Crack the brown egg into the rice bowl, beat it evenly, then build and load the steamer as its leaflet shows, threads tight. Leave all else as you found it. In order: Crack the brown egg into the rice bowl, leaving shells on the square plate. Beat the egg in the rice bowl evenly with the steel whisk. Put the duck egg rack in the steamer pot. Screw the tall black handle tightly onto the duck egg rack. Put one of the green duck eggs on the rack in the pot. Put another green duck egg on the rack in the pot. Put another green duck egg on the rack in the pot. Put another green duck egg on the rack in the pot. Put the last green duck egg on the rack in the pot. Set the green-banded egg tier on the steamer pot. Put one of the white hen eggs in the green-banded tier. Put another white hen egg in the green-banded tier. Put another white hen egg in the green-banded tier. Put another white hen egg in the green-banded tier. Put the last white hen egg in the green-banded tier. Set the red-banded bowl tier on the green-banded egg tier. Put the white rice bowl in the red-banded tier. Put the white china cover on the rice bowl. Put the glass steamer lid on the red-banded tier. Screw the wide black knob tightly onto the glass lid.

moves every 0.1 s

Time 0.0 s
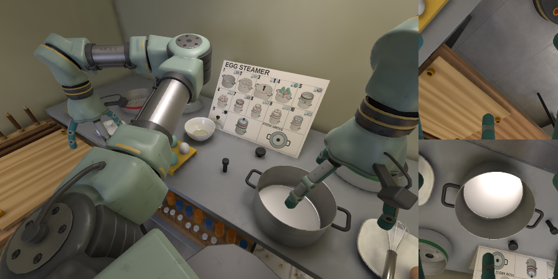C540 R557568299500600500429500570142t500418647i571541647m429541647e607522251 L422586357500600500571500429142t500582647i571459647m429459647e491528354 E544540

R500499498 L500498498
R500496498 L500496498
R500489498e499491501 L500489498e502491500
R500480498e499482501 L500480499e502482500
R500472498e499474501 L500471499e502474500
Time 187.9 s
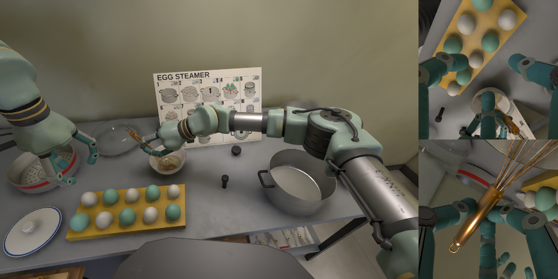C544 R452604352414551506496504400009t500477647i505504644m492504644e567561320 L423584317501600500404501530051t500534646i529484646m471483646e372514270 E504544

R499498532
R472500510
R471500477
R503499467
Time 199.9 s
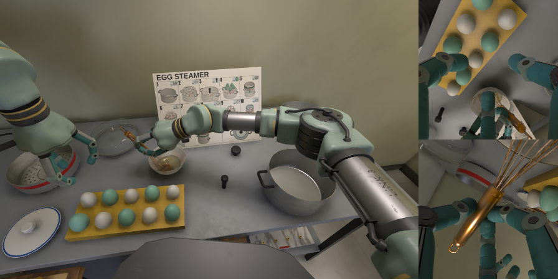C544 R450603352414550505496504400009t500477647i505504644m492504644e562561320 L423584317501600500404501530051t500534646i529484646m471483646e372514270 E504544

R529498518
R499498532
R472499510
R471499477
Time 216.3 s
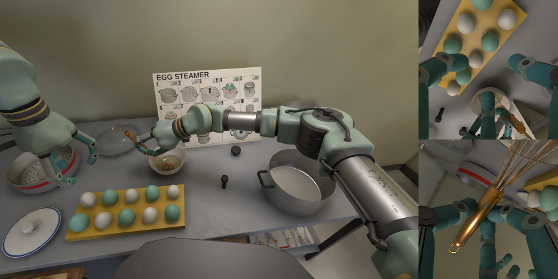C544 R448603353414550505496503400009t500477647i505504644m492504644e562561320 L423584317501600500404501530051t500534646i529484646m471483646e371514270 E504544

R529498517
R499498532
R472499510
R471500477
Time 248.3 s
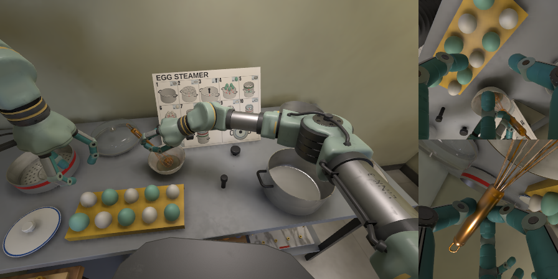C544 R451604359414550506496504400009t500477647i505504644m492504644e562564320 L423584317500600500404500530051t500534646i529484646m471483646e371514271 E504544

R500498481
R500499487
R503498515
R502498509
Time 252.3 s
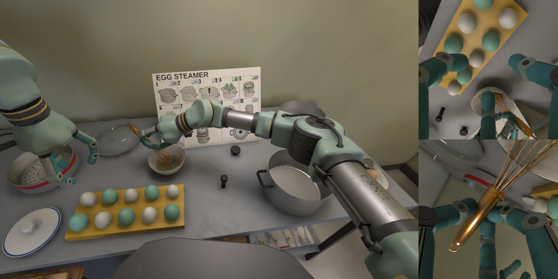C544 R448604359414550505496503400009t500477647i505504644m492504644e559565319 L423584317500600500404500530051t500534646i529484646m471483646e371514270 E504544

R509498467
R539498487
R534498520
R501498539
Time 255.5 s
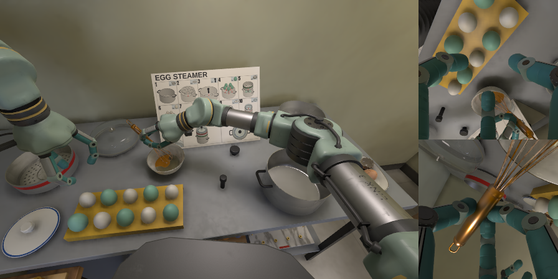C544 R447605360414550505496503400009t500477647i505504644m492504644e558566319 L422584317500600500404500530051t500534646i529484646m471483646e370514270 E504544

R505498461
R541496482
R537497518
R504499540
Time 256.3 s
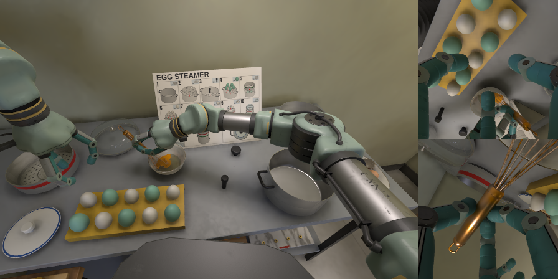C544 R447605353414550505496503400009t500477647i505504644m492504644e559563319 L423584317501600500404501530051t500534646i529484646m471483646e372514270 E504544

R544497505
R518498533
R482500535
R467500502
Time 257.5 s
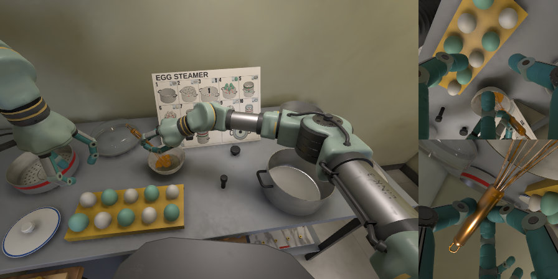C544 R450604357414550505496503400009t500477647i505504644m492504644e562564319 L423584317500600500404500530051t500534646i529484646m471483646e371514270 E504544

hold
hold
hold
R502498498
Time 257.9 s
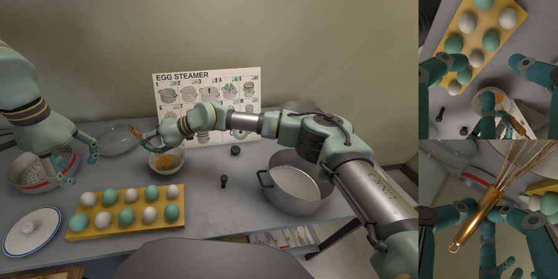C544 R450604357414550505496503400009t500477647i505504644m492504644e562564320 L423584317500600500404500530051t500534646i529484646m471483646e371514270 E504544

hold
hold
hold
hold
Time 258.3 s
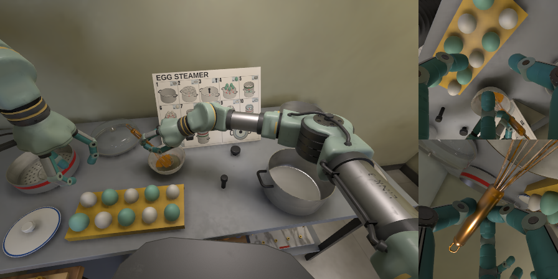C544 R451604357414550505496503400009t500477647i505504644m492504644e563564320 L423584317500600500404500530051t500534646i529484646m471483646e371514270 E504544

R500498511
R496499517
R487499498
R483499470
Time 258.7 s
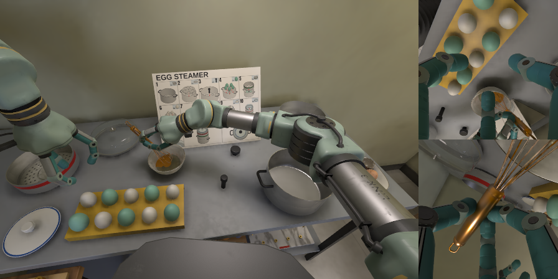C544 R448605359414550505496503400009t500477647i505504644m492504644e559565319 L423584317500600500404500530051t500534646i529484646m471483646e371514270 E504544

R510497467
R539497487
R534498520
R501499539
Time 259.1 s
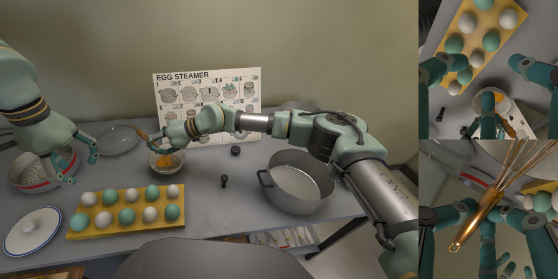C544 R455604357414550506495504400009t500477647i505504644m492504644e568563320 L423584317500600500404500530051t500534646i529484646m471483646e371514271 E504544

R470499522
R462499481
R489498460
R532497471
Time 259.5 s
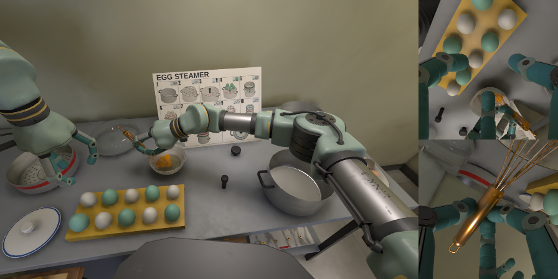C544 R446605354414550505496503400009t500477647i505504644m492504644e559563319 L423584317501600500404501530051t500534646i529484646m471483646e371514270 E504544

R544497505
R518498533
R480499534
R463500499
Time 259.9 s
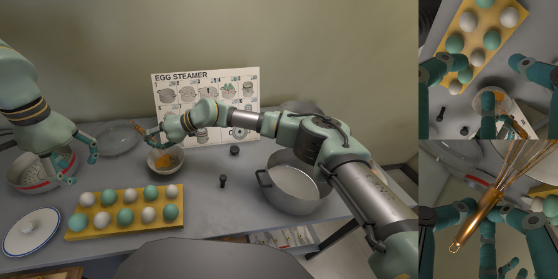C544 R452604361413550505496503400009t500477647i505504644m492504644e560565320 L422584317500600500405500530051t500534646i529484646m471483646e370514271 E504544

R474499465
R514498463
R543496490
R531498524
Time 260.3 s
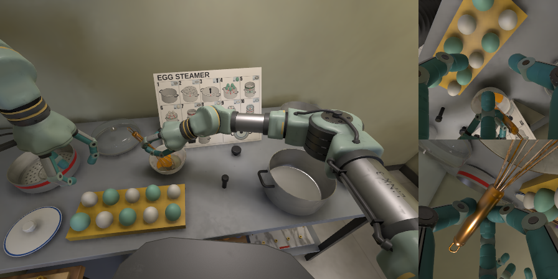C544 R455604354414550506495504400009t500477647i505504644m492504644e567562320 L423584317500600500404500530051t500534646i529484646m471483646e372514271 E504544

R495499540
R467500515
R464499474
R497498460
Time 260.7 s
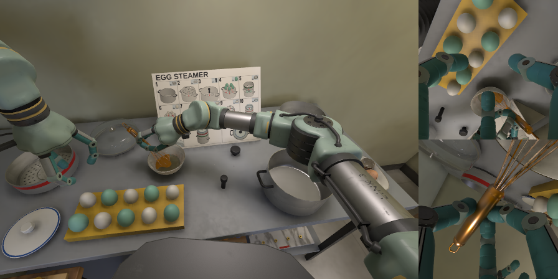C544 R446605356414550505496503400009t500477647i505504644m492504644e558565319 L423584317501600500404501530051t500534646i529484646m471483646e371514269 E504544

R537496476
R541497512
R511498536
R475500529
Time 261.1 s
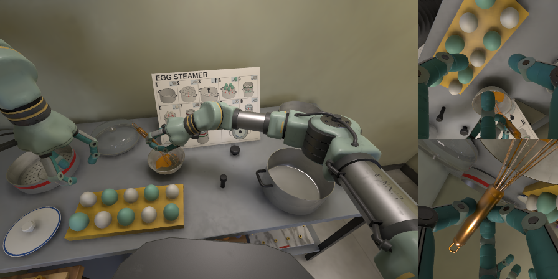C544 R455604358414550506496504400009t500477647i505504644m492504644e565564320 L423583317500600500404500530051t500534646i529484646m471483646e370514271 E504544

R462500491
R481499463
R523497467
R544497497
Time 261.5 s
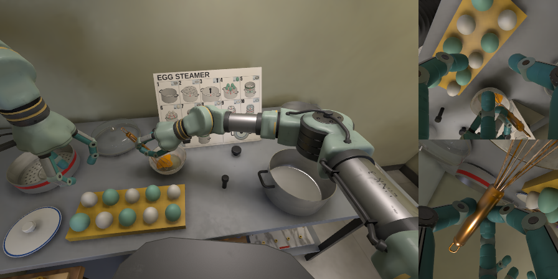C544 R452604353414550506496504400009t500477647i505504644m492504644e563562320 L423584317501600500404501529051t500534646i529484646m471483646e372514270 E504544

R525498528
R488499538
R465499508
R468499470
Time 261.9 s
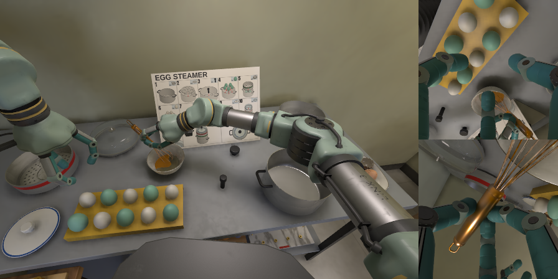C544 R448605360414550505496503400009t500477647i505504644m492504644e558566319 L422584317500600500404500530051t500534646i529484646m471483646e370514270 E504544

R505498461
R541496482
R537497518
R503499539
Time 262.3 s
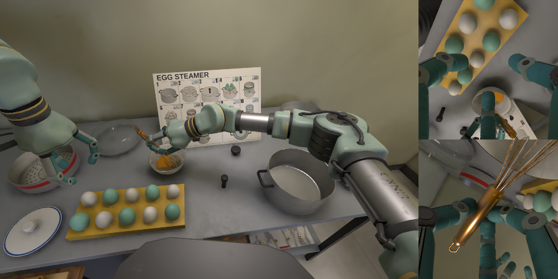C544 R456604357414550506495504400009t500477647i505504644m492504644e568563320 L423584317500600500404500530051t500534646i529484646m471483646e371514271 E504544

R470500523
R461500482
R488498460
R531496470
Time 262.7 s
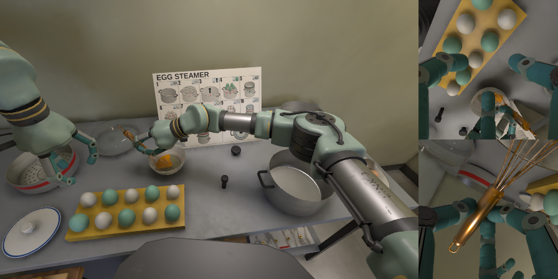C544 R447605353414550505496503400009t500477647i505504644m492504644e560563319 L423584317501600500404501530051t500534646i529484646m471483646e372514270 E504544

R544497505
R519498533
R482500535
R467500502
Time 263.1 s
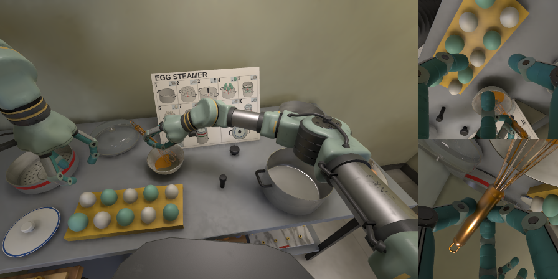C544 R450604362413550505496503400009t500477647i505504644m492504644e561565319 L422584317500600500405500530051t500534646i529484646m471483646e370514270 E504544

R474499471
R497497472
R516496493
R520498507
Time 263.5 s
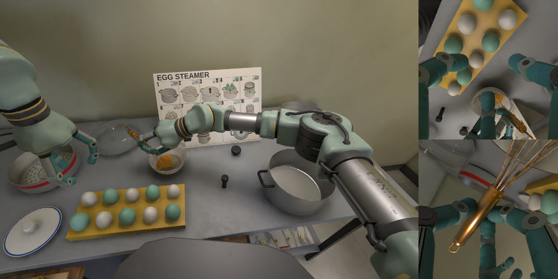C544 R449604355414550506496504400009t500477647i505504644m492504644e563563320 L423584317501600500404501530051t500534646i529484646m471483646e372514271 E504544

hold
hold
hold
hold
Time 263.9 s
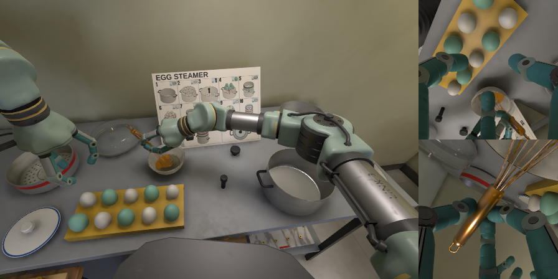C544 R451604357414550505496503400009t500477647i505504644m492504644e563564319 L422584317500600500404500530051t500534646i529484646m471483646e371514270 E504544

hold
hold
hold
hold
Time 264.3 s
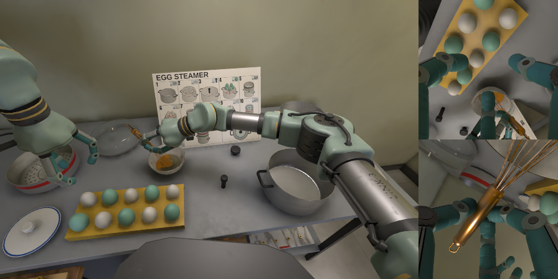C544 R451604357414550505496503400009t500477647i505504644m492504644e563564320 L423584317500600500404500530051t500534646i529484646m471483646e371514270 E504544

hold
R498498510
R495498516
R486498498
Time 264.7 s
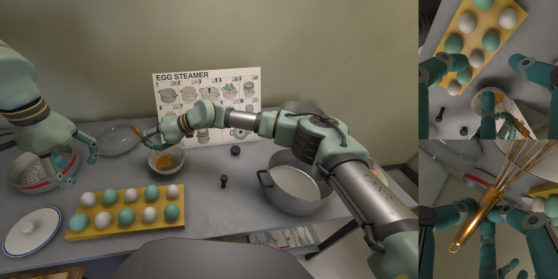C544 R450604361414550505496503400009t500477647i505504644m492504644e561565320 L423584317500600500404500530051t500534646i529484646m471483646e371514270 E504544

R484498471
R510498468
R540497487
R534498519
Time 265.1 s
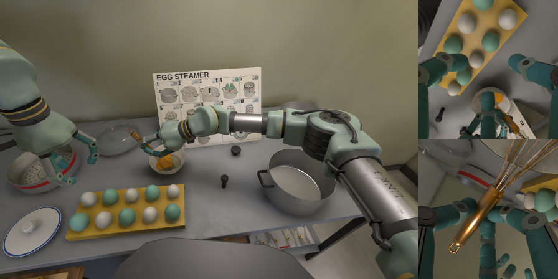C544 R455604354414550506495504400009t500477647i505504644m492504644e566562320 L423584317501600500404501530051t500534646i529484646m471483646e371514271 E504544

R501498539
R470499522
R462499482
R489498460
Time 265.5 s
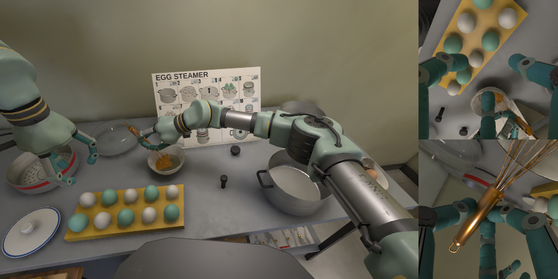C544 R446605357414550505496503400009t500477647i505504644m492504644e558565319 L422584317500600500404501530051t500534646i529484646m471483646e371514270 E504544

R531497470
R543497505
R517499532
R480499534
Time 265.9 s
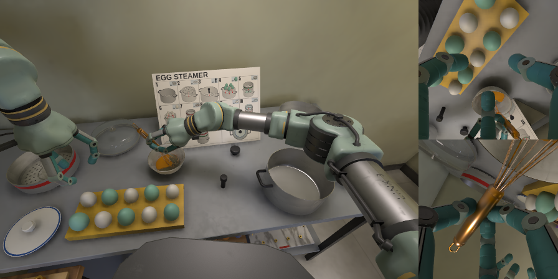C544 R454604360413550506496504400009t500477647i505504644m492504644e566564320 L423583317500600500405500530051t500534646i529483646m471483646e370514271 E504544

R463500499
R475499466
R515497464
R544496490
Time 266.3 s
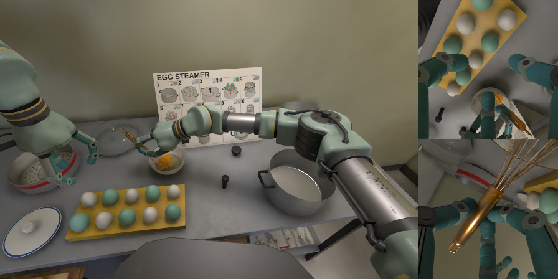C544 R450604353414550505496504400009t500477647i505504644m492504644e562562320 L423584317501600500404501529051t500534646i529484646m471483646e372514270 E504544

R531497523
R495499539
R466500515
R463500475
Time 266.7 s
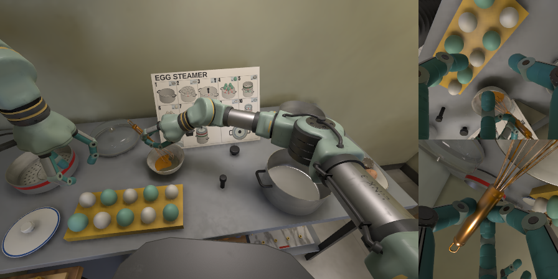C544 R448605361414550505496503400009t500477647i505504644m492504644e558566319 L422584317500600500404500530051t500534646i529484646m471483646e370514270 E504544

R497498460
R538496476
R542497512
R511499536
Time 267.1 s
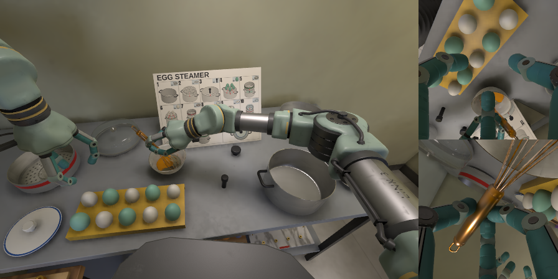C544 R456604355414550506495504400009t500477647i505504644m492504644e569562320 L423584317500600500404500530051t500534646i529484646m471483646e372514271 E504544

R475500529
R461499491
R481498463
R523497467
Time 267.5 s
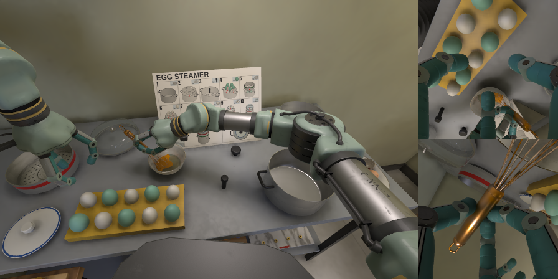C544 R446604355414550505496503400009t500477647i505504644m492504644e559563319 L423584317501600500404501530051t500534646i529484646m471483646e371514269 E504544

R544497497
R525498528
R488499538
R465500508
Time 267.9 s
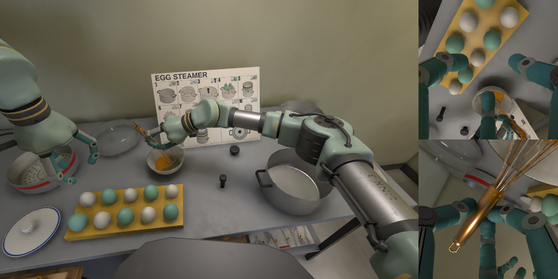C544 R451604362413550505496503400009t500477647i505504644m492504644e562565320 L422584317500600500405500530051t500534646i529483646m471483646e370514271 E504544

R468500470
R505498461
R541496482
R537497518
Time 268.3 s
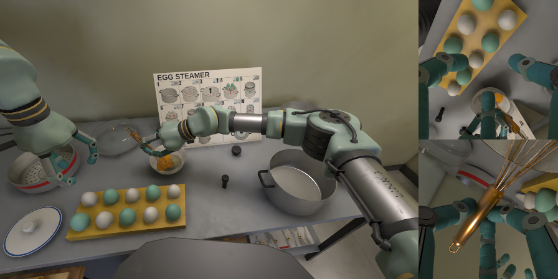C544 R455604354414550506496504400009t500477647i505504644m492504644e566562320 L423584317501600500404501530051t500534646i529484646m471483646e372514271 E504544

R503498540
R471500523
R461499482
R489499460
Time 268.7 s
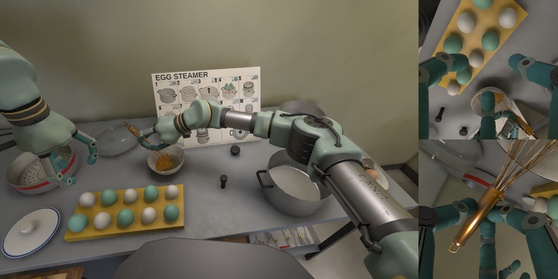C544 R447605360414550505496503400009t500477647i505504644m492504644e558565319 L422584317500600500404500530051t500534646i529484646m471483646e370514270 E504544

R531496470
R544497505
R518498532
R482500535
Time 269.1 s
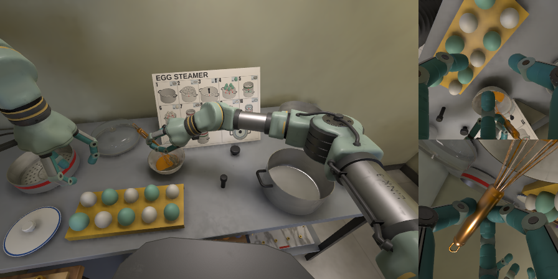C544 R454604360413550506496504400009t500477647i505504644m492504644e566564320 L423583317500600500405500530051t500534646i529484646m471483646e370514271 E504544

R467500502
R474499471
R497497472
R516496493
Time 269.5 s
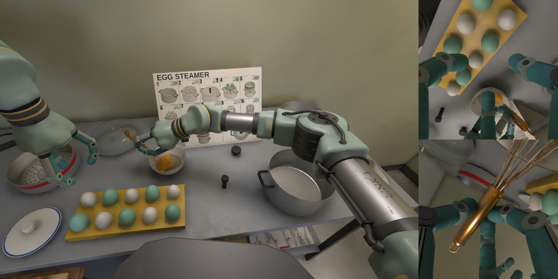C544 R448604354414550505496504400009t500477647i505504644m492504644e561563320 L423584317501600500404501530051t500534646i529484646m471483646e372514270 E504544

R520497507
hold
R502500501
hold
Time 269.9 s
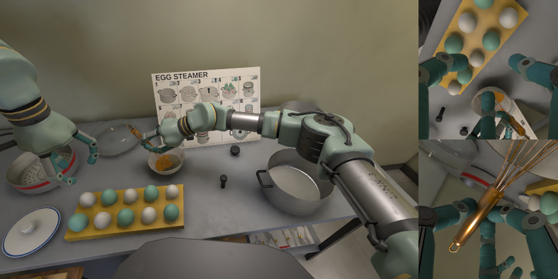C544 R450604357414550505496503400009t500477647i505504644m492504644e562564319 L422584317500600500404500530051t500534646i529484646m471483646e370514270 E504544

hold
hold
hold
hold
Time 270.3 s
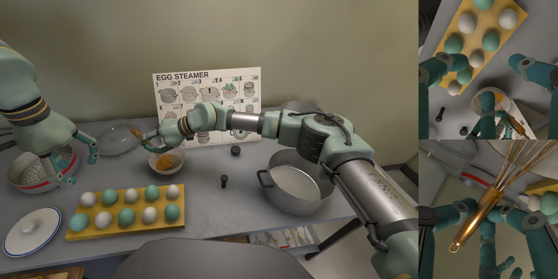C544 R451604357414550505496504400009t500477647i505504644m492504644e563564320 L423584317500600500404500530051t500534646i529484646m471483646e371514270 E504544

hold
hold
R498498510
R495498517
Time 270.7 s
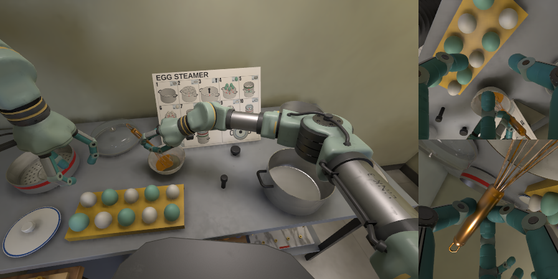C544 R450604359414550505496504400009t500477647i505504644m492504644e562564320 L423584317500600500404500530051t500534646i529484646m471483646e371514270 E504544

R487498498
R484498471
R510498467
R539497487
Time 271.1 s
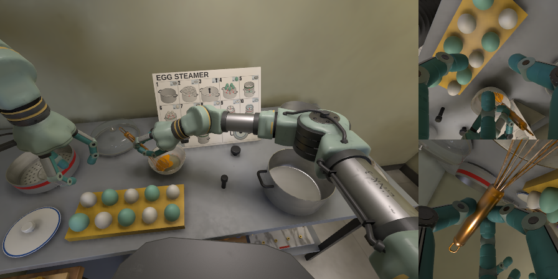C544 R449604353414550505496504400009t500477647i505504644m492504644e561562320 L423584317500600500404500530051t500534646i529484646m471483646e371514270 E504544

R534498519
R501498539
R470500522
R462499482
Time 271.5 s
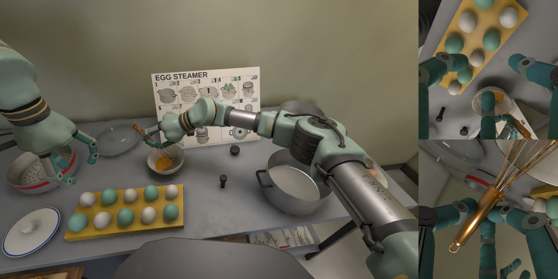C544 R449605361414550505496503400009t500477647i505504644m492504644e559566319 L422584317500600500404500530051t500534646i529484646m471483646e370514270 E504544

R489498460
R531496471
R543497505
R518499532
